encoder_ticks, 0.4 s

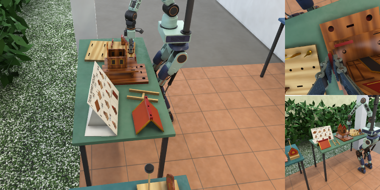R joints -13 27 23 120 -18 37 -130, 377 217 908, -1 -1 -100, 4 100 -1, 6. Torso joints 374. Base. Camera 590 1979 1903, -14 -76 -63, -99 15 4
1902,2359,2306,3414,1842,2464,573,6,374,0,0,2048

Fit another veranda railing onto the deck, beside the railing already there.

1900,2379,2302,3420,1832,2435,575,0,374,0,0,2048
